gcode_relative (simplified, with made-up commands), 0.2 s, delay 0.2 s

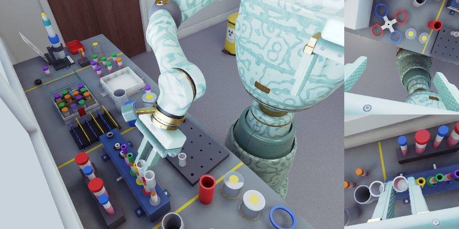R 646 18 184, 54 -4 -84, -7 -100 0, 21. L 445 258 410, 0 0 -100, 0 -100 0, 110. Base. Camera 768 296 657, -41 -55 -73, -77 64 -4

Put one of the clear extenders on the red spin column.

T1 G91 G1 X0.3 Y0.2 Z-0.2 A0.0 B0.0 C0.0 S31.3
